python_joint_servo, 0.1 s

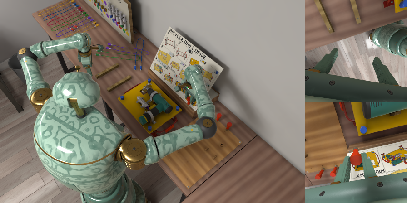R joints 96 42 -87 84 127 -114 -80, 541 -261 184, 0 -1 -100, 35 94 -1, 25. L joints 94 65 -77 118 139 -125 46, 407 302 226, 0 0 -100, -78 -62 0, 81. Torso joints 363. Base. Camera -256 -516 1349, 48 29 -83, 52 -85 0
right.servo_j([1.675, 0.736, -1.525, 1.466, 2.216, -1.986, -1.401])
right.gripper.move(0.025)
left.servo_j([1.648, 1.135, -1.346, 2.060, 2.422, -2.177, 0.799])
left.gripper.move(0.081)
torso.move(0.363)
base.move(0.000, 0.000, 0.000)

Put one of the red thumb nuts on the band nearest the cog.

right.servo_j([1.671, 0.612, -1.511, 1.444, 2.220, -2.002, -1.447])
right.gripper.move(0.015)
